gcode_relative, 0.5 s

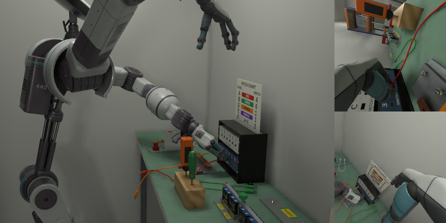R 500 -334 1456, 0 0 -100, 100 0 0, 119, tips 21 -14 152, 30 130 154, 6 130 155. L 651 -219 962, 68 -31 -67, 28 95 -15, 0, tips 23 -45 153, 24 -74 156, 9 -56 78. Base. Camera -346 -1419 1470, 50 85 -19, 86 -50 2

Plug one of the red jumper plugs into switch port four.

T2 G91 G1 X-1.3 Y-0.3 Z0.2 A-5.1 B-0.1 C3.6 S0.0
T2 M100 (thumb) 0.3 -7.3 -3.6
T2 M100 (index) 1.9 7.5 -2.8
